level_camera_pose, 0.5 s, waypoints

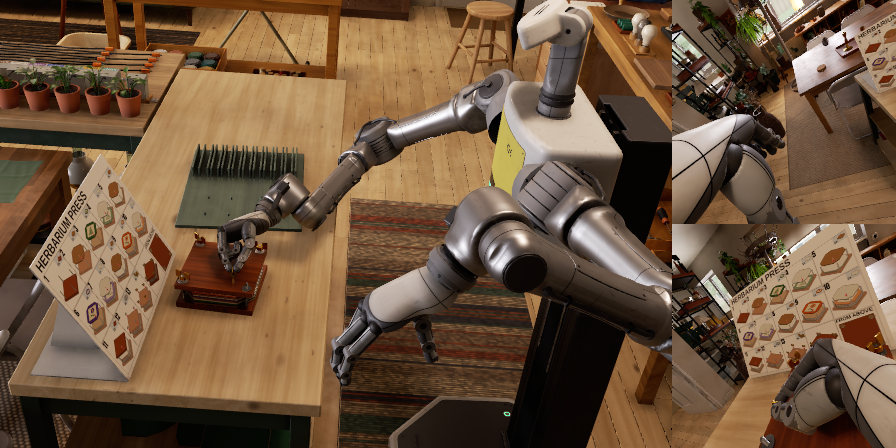R -167 1011 1335, 1 42 -91, -100 3 0, 0, tips 17 43 134, 18 58 135, 7 49 68, -11 47 60. L 104 699 743, 0 100 1, 97 0 26, 104, tips 9 10 133, 25 -112 135, 6 -113 135, -11 -113 131. Base. Camera 1107, 3 55 83, 100 -6 0
R458753584501542409400503500000t500500500i500500500m500500500r500500500 L526675436500600501597500526104t500500500i500500500m500500500r500500500 B500500500

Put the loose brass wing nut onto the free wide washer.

R458753586501550413400503501000t501511496i502489495r500499500
